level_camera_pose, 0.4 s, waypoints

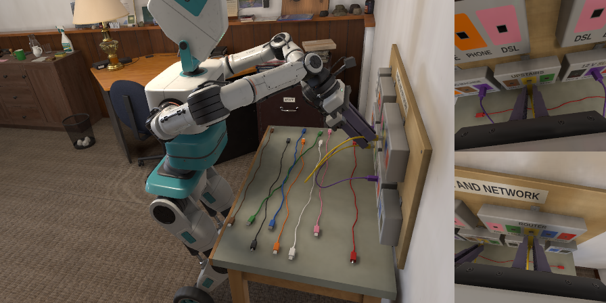R 345 488 826, 63 75 -21, -31 0 -95, 14. L 408 637 1021, 64 74 -21, -31 0 -95, 14. Base. Camera 769, -6 52 85, 99 11 0
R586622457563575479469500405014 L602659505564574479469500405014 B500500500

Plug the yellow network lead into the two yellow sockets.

R589622456564574480469500405000 L604659505564574479469500405000
